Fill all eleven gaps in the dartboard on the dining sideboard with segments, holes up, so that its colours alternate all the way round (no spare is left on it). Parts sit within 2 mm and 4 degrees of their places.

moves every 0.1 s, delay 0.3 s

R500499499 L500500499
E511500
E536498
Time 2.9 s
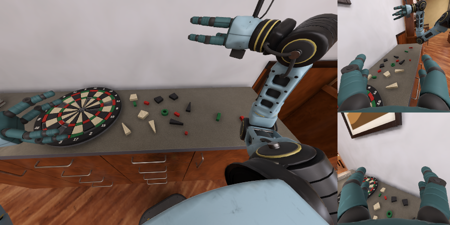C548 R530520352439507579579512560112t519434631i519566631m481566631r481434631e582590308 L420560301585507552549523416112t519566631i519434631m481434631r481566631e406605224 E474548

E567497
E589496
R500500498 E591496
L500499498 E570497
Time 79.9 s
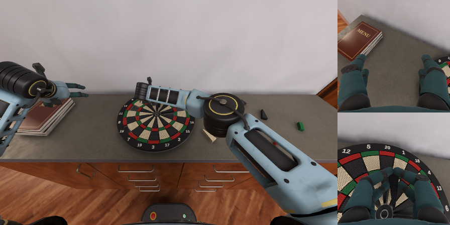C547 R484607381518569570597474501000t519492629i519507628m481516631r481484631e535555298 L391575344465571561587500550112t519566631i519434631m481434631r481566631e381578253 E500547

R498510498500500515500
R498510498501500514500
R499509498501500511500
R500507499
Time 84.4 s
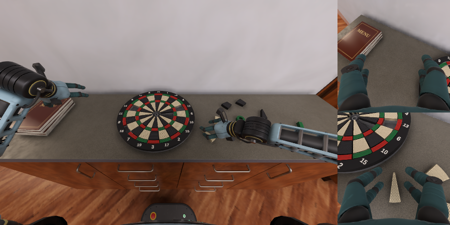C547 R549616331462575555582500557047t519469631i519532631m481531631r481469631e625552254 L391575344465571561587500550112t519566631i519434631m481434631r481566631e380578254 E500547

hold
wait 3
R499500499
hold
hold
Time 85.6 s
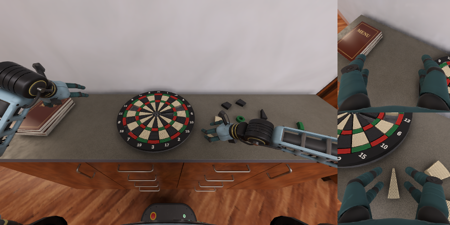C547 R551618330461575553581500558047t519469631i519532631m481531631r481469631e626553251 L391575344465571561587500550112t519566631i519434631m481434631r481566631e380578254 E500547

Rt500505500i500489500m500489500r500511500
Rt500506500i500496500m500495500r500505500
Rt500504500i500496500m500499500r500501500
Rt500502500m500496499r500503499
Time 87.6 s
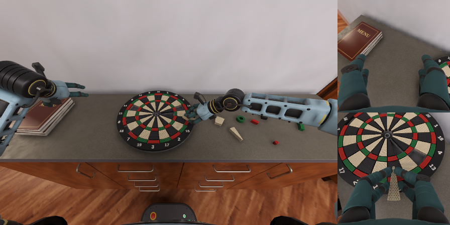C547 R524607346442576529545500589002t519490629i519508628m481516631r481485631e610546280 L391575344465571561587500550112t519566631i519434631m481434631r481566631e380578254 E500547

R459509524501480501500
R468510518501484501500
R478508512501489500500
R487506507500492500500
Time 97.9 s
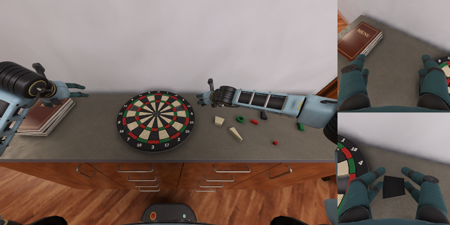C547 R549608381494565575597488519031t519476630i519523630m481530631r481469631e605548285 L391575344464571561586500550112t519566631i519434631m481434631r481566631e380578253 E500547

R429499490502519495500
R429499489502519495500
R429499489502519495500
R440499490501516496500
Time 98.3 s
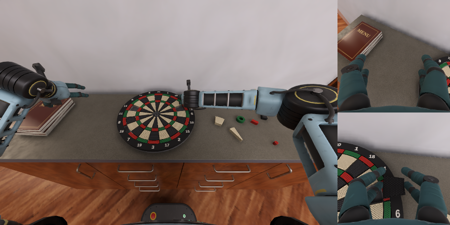C547 R526607379515562577598482496031t519476630i519523630m481530631r481469631e584548298 L391575344464571561586500550112t519566631i519434631m481434631r481566631e381578253 E500547

R457499492501512497500
R474500494501507498500
R484500496501505499500
R490500497
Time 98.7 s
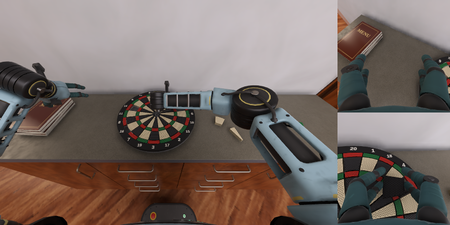C547 R505607376534560573594477475031t519476630i519523630m481530631r481469631e555552303 L391575344465571561586500550112t519566631i519434631m481434631r481566631e381578253 E500547

hold
hold
hold
hold
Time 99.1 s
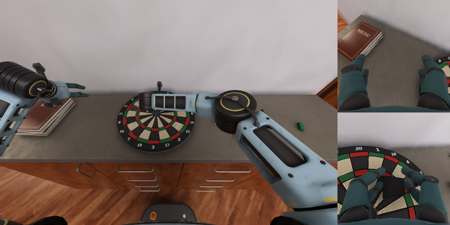C547 R499607375539559571592476470031t519476630i519523630m481530631r481469631e543554301 L391575344465571561587500550112t519566631i519434631m481434631r481566631e381578253 E500547

hold
hold
hold
R503499498
hold
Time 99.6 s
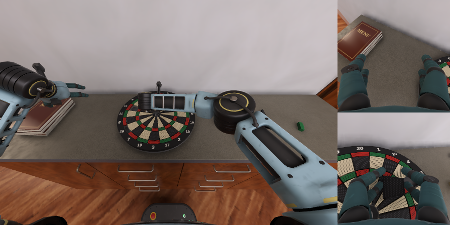C547 R498607375539559571592476470031t519476630i519523630m481530631r481469631e543555301 L391575344465571561587500550112t519566631i519434631m481434631r481566631e381578253 E500547

hold
hold
hold
hold
B500506500
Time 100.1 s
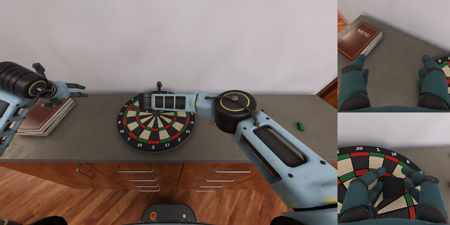C547 R499607375539559571592476470031t519476630i519523630m481530631r481469631e543554301 L391575344465571561587500550112t519566631i519434631m481434631r481566631e381578253 E500547

B500516500
B500528500
B500539500
B500548500
B500553500
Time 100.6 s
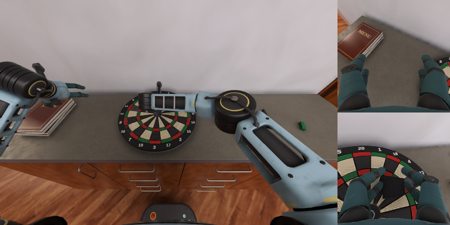C547 R498607375538559571592476470031t519476630i519523630m481530631r481469631e542554301 L391575344464570561586500550112t519566631i519434631m481434631r481566631e380578253 E500547

B500556500
B500556500
B500554499
B501549499
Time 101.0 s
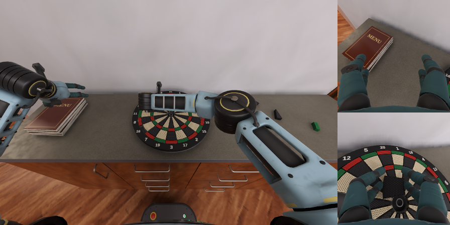C547 R499607375539559571592476470031t519476630i519523630m481530631r481469631e546554301 L391575344465571561587500550112t519566631i519434631m481434631r481566631e384578253 E500547

B501542500
B500533500
B499521500
B500510500
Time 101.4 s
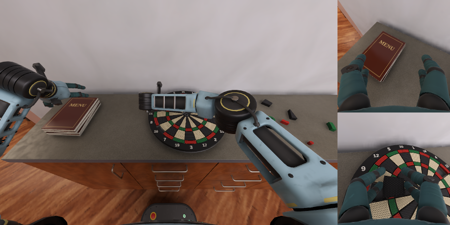C547 R499607375539559571592476470031t519476630i519523630m481530631r481469631e547554301 L392575344465571561587500550112t519566631i519434631m481434631r481566631e384578253 E500547

hold
hold
hold
hold
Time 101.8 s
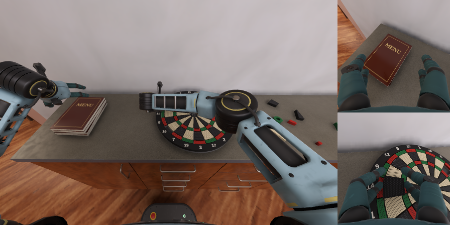C547 R500607375539559571592476470031t519476630i519523630m481530631r481469631e546554301 L392575344465571561587500550112t519566631i519434631m481434631r481566631e382578254 E500547

hold
hold
hold
hold
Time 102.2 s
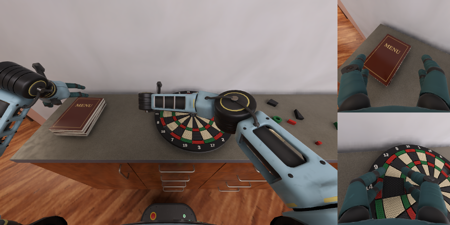C547 R499607375539559571592476470031t519476630i519523630m481530631r481469631e543554301 L391575344465571561587500550112t519566631i519434631m481434631r481566631e381578253 E500547

hold
hold
hold
R502502499499500504500
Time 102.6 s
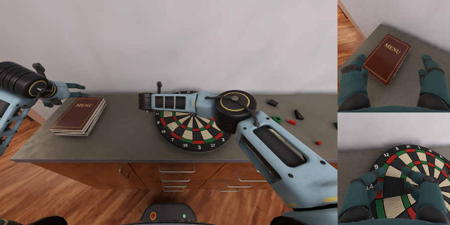C547 R499607375539559571592476470031t519476630i519523630m481530631r481469631e543554301 L391575344465571561587500550112t519566631i519434631m481434631r481566631e381578253 E500547

R504506499499500508500
R506508500499500512500
R507509500499500513500
R507509500499500514500
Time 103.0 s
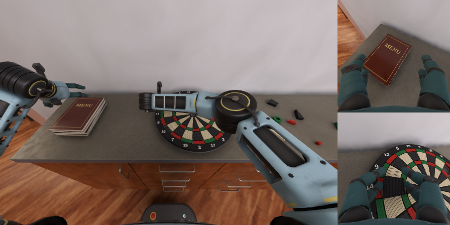C547 R499608375538560571593477470031t519476630i519523630m481530631r481469631e544554301 L391575344465571561587500550112t519566631i519434631m481434631r481566631e381578253 E500547

R506509500500501513500
R505510500500501511500
R504509500501500508500
R503508499
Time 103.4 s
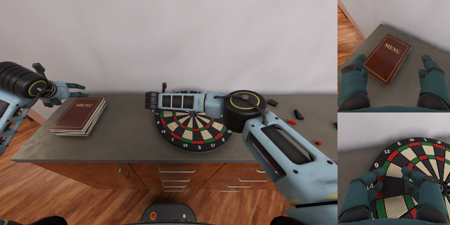C547 R500611375528566570595491470031t519476630i519523630m481530631r481469631e550555302 L391575344465571561587500550112t519566631i519434631m481434631r481566631e381578253 E500547

hold
R501502498500500501500
hold
R501500499
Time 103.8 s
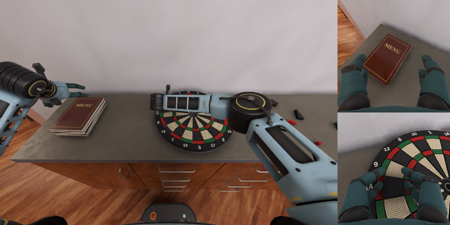C547 R501614375523567570595500470031t519476630i519523630m481530631r481469631e555557303 L391575344465571561587500550112t519566631i519434631m481434631r481566631e381578253 E500547

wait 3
Rm500492499
Rt500497501i500504501m500496500r500505500
Rt500491501i500510501m500503500r500498500
Rt500487501i500514501m500507500r500494500
Ri500512501m500508500r500493500
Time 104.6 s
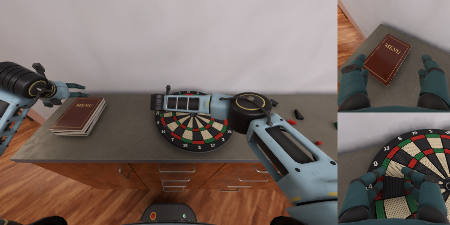C547 R501615375522568570595500469031t519476630i519523630m481530631r481469631e555557303 L391575344465571561587500550112t519566631i519434631m481434631r481566631e381578253 E500547

hold
Rm500503500
Rt500499500r500499500
hold
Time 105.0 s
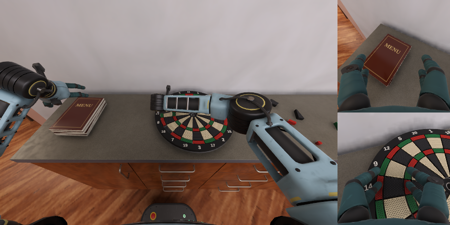C547 R501615375522568570595500469056t519464631i519536631m481536631r481464631e555557303 L391575344465571561587500550112t519566631i519434631m481434631r481566631e381578253 E500547

hold
R516490503500494500500t500489500i500511500m500511500r500489500
R532482507500488500500
R550480511500482500500
R560486513500478500500t500496500
R566492514500476501500
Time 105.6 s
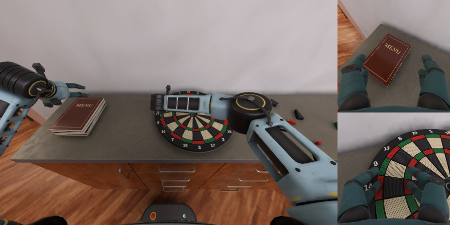C547 R502614375522568570596500471062t519460631i519539631m481540631r481461631e556557303 L391575344465571561587500550112t519566631i519434631m481434631r481566631e381578253 E500547

R567496515500475501500
R567498515500475500500i500501500
R567500515499475500500
R567500516499475500500
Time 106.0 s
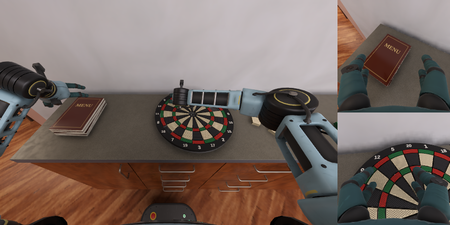C547 R519609380505568573600500493081t519451631i519548631m481548631r481452631e579552300 L391575344465571561587500550112t519566631i519434631m481434631r481566631e381578253 E500547

R568500516500475500500
R568500516500476500500
R567501517501476500500
R561504516501477501500
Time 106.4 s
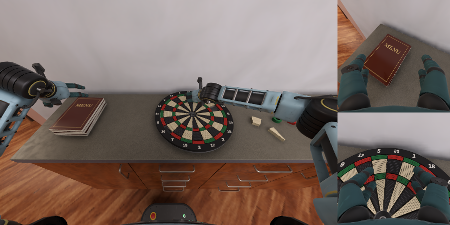C547 R540609386484569571597500522082t519451631i519549631m481549631r481451631e598551291 L391575344465571561587500550112t519566631i519434631m481434631r481566631e380578253 E500547

R553508513501479501500
R539509508501484501500
R524507504502489500500
R511503501501494500500
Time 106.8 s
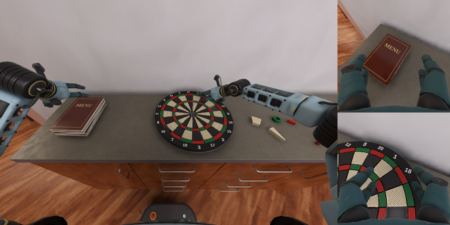C547 R562610392466569563588500548082t519451631i519549631m481549631r481451631e605554286 L391575344465571561587500550112t519566631i519434631m481434631r481566631e380578253 E500547

R504501499501497500500
hold
hold
hold
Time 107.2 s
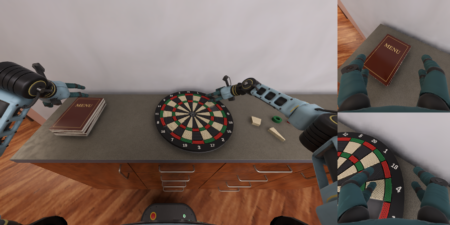C547 R572613394456568558580500560082t519451631i519549631m481549631r481451631e603561286 L391575344465571561587500550112t519566631i519434631m481434631r481566631e380578253 E500547

hold
hold
R499499499
R498499499
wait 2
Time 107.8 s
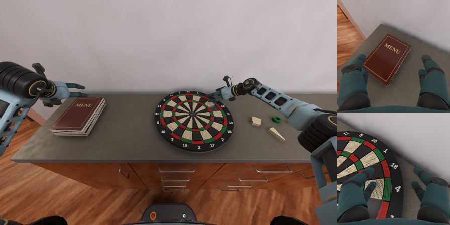C547 R572613394455568558579500561082t519451631i519549631m481549631r481451631e603561286 L391575344465571561587500550112t519566631i519434631m481434631r481566631e380578253 E500547

hold
R500499498
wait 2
B500495500
B500487500
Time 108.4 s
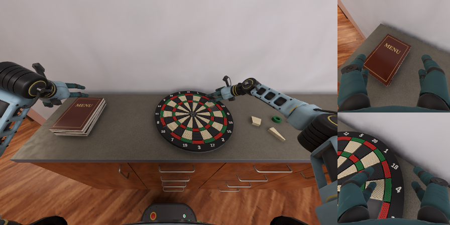C547 R572613394455568558579500561082t519451631i519549631m481549631r481451631e603561287 L391575344465571561587500550112t519566631i519434631m481434631r481566631e380578253 E500547

B500476500
B500467500
B500458500
B500450500
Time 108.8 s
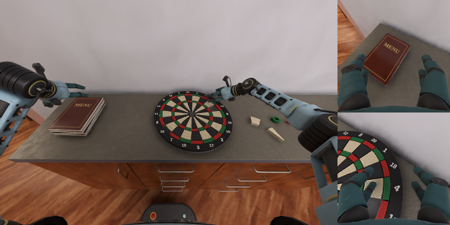C547 R573613394455568558579500561082t519451631i519549631m481549631r481451631e603561286 L391576344465571561587499550112t519566631i519434631m481434631r481566631e381578253 E500547

B500443500
B500438501
B500434501
B500431500
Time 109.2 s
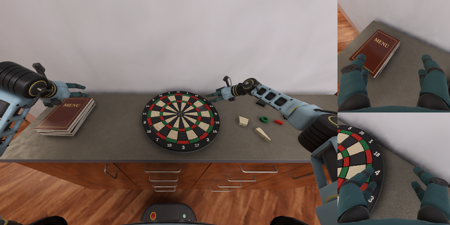C547 R572613394455568558579500561082t519451631i519549631m481549631r481451631e600561286 L391575344465571561587500550112t519566631i519434631m481434631r481566631e378578253 E500547

B500430500
B500430500
B499432500
B499435500
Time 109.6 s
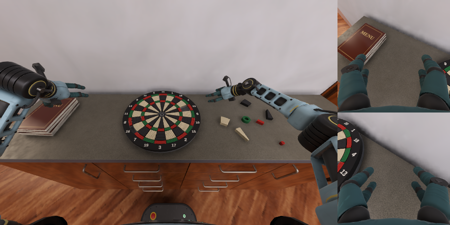C547 R572613394455568558579500561082t519451631i519549631m481549631r481451631e599561287 L391575344465571561587500550112t519566631i519434631m481434631r481566631e377578253 E500547

B500439500
B500445500
B500452500
B500460500
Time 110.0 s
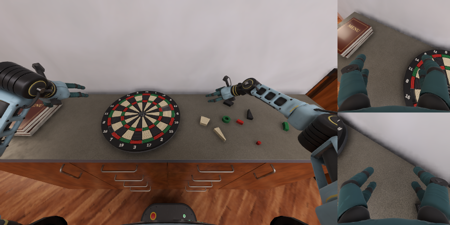C547 R572613394455568558579500561082t519451631i519549631m481549631r481451631e599561286 L391575344464571561587500550112t519566631i519434631m481434631r481566631e376578253 E500547

B500469500
B500479500
B500489501
hold
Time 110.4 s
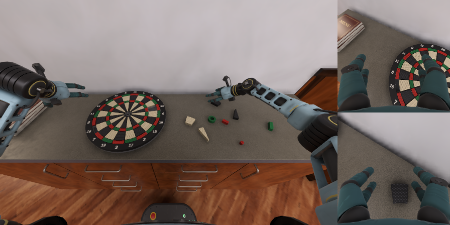C547 R571613394455568558579501561082t519451631i519549631m481549631r481451631e600561286 L391575344464571561586500550112t519566631i519434631m481434631r481566631e377578253 E500547

hold
hold
hold
hold
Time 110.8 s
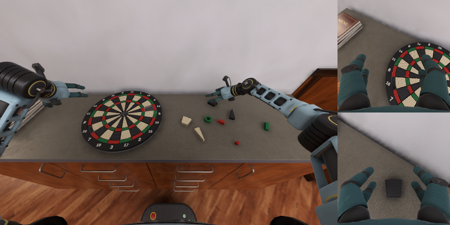C547 R572613394455568558579500561082t519451631i519549631m481549631r481451631e602561287 L391575344464571561586500550112t519566631i519434631m481434631r481566631e380578253 E500547

R502509497t500505500i500495500m500494500r500506500
R501518496t500511500i500489500m500487500r500512500
R501523496t500511500i500489500
R500520497t500511500i500489500m500488500r500512500
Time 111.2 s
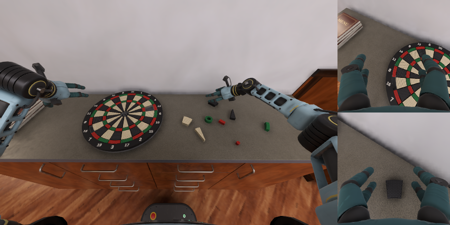C547 R572613394455568558579500561081t519451631i519549631m481549631r481451631e603561287 L391575344465571561587500550112t519566631i519434631m481434631r481566631e380578253 E500547

R500514498t500511500i500489500m500488500r500512500
R500507499t500512500i500488500m500488500r500512500
Rt500510500i500489500m500494500r500510500
Rt500504499i500494499m500494499r500506499
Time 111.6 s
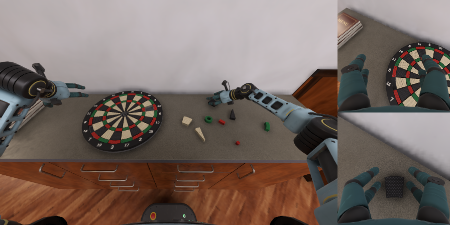C547 R572620393455568558579500561057t519464631i519537631m481536631r481464631e602564286 L391575344465571561587500550112t519566631i519434631m481434631r481566631e380578253 E500547

R500500498t500503498i500493498m500492498r500508498
Rt500502499m500491498r500508498
hold
R500498499
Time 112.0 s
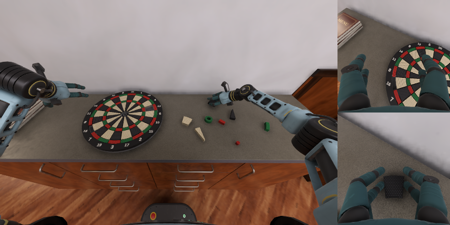C547 R572621393455568558579500561036t519474631i519526631m481529631r481471631e602565287 L391575344465571561587500550112t519566631i519434631m481434631r481566631e380578253 E500547

R500488498
R500478498500502500500
R499473497500508500500
R496475495500515500500
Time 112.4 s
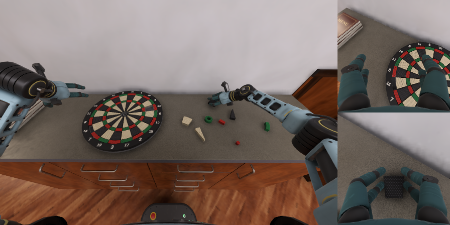C547 R572621393455568558579500561030t519476630i519522630m481529631r481472631e602565287 L391575344465571561587500550112t519566631i519434631m481434631r481566631e380578253 E500547

R494481492500520500500
R494486491500523500500
R493490491500523501500
R493492491500523501500e499472501
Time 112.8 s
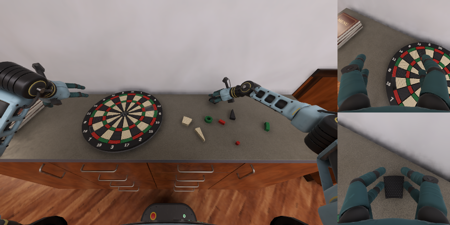C547 R572614393462569562585500553030t519476630i519522630m481529631r481472631e605560285 L391575344465571561587500550112t519566631i519434631m481434631r481566631e380578253 E500547

R493493491500523501500e497480503
R494493491500524500500e496486503
R494493492500524500500e494492505
R495493492501525500500
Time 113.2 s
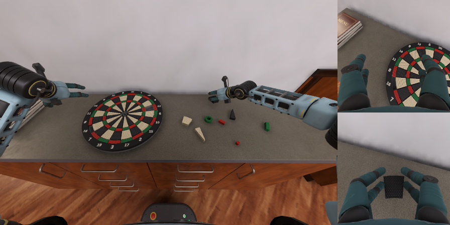C547 R570610390479568570596500529030t519476630i519522630m481529631r481472631e608551283 L391575344465571561587500550112t519566631i519434631m481434631r481566631e380578253 E500547

R494494492501524500500
R494495492501524500500
R493496491500524500500
R493497491500524500500
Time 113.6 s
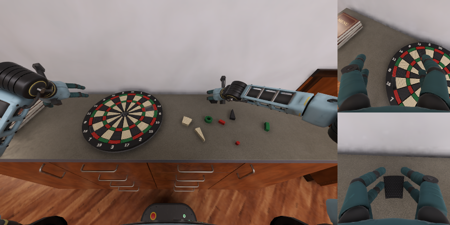C547 R569609388499568573600500502030t519476630i519522630m481529631r481472631e607547284 L391575344465571561587500550112t519566631i519434631m481434631r481566631e380578253 E500547

R493497490500524500500
R493499490500524500500
R493499490500524500500
R493500490500524500500
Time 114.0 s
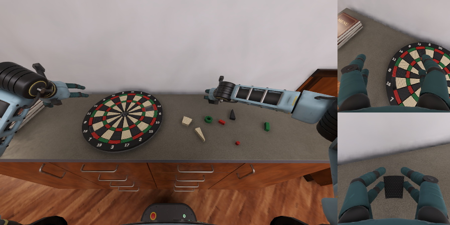C547 R567608385518568571597500475030t519476630i519522630m481529631r481472631e603547287 L391575344465571561587500550112t519566631i519434631m481434631r481566631e380578253 E500547

R493501490500524500500
R494501490500523500500
R494501490500523500500
R494501490500523499500
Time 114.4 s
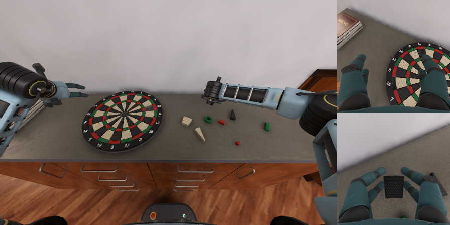C547 R565607382537568563586500449030t519476630i519522630m481529631r481472631e596548292 L391575344465571561587500550112t519566631i519434631m481434631r481566631e380578253 E500547

R493502490500524499500
R493502490500524499500
R493503490500524500500
R493503490500523500500
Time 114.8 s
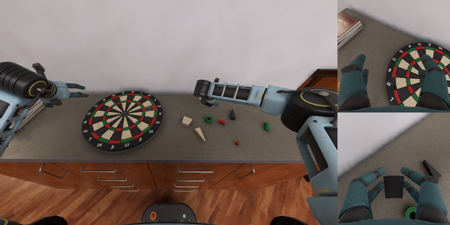C547 R563608379552568551570500428030t519476630i519522630m481529631r481472631e587549297 L391575344465571561587500550112t519566631i519434631m481434631r481566631e380578253 E500547

R494503490500522500500
R495502491500519500500
R496501493500515500500
R498501495500510500500
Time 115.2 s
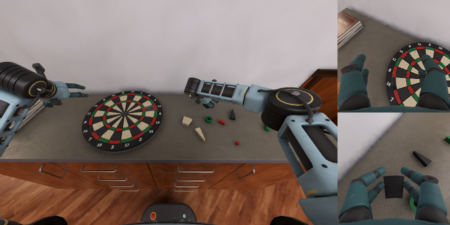C547 R561609375564568535548500412030t519476630i519522630m481529631r481472631e577552301 L391575344465571561587500550112t519566631i519434631m481434631r481566631e381578253 E500547

hold
hold
hold
hold
